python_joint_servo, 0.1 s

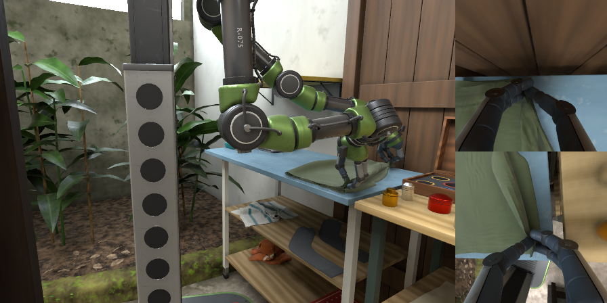R joints 1 -4 103 54 -100 75, 452 -99 835, 18 27 -95, 33 -92 -20, 0, tips 0 -4 144, 12 7 147, -12 12 144. L joints -8 40 39 24 -44 88, 806 143 838, 48 32 -82, 28 -94 -20, 0, tips 0 -2 143, 12 -4 146, -12 -18 145. Torso joints 654. Base. Camera -42 -828 1073, 16 97 -18, 99 -17 0
right.servo_j([0.013, -0.077, 1.797, 0.948, -1.747, 1.304])
right.gripper.move(0.000)
right.move_thumb(0.000, -0.004, 0.144)
right.move_index(0.012, 0.007, 0.147)
right.move_middle(-0.012, 0.012, 0.144)
left.servo_j([-0.138, 0.707, 0.681, 0.412, -0.763, 1.528])
left.gripper.move(0.000)
left.move_thumb(0.000, -0.002, 0.143)
left.move_index(0.012, -0.004, 0.146)
left.move_middle(-0.012, -0.018, 0.145)
torso.move(0.654)
base.move(0.000, 0.000, 0.000)

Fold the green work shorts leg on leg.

right.servo_j([0.014, -0.077, 1.797, 0.947, -1.748, 1.303])
right.gripper.move(0.022)
right.move_thumb(0.000, -0.022, 0.146)
right.move_index(0.012, 0.021, 0.147)
right.move_middle(-0.012, 0.021, 0.147)
left.servo_j([-0.139, 0.709, 0.678, 0.412, -0.762, 1.528])
left.gripper.move(0.018)
left.move_thumb(0.000, 0.019, 0.145)
left.move_index(0.012, -0.019, 0.147)
left.move_middle(-0.012, -0.021, 0.147)
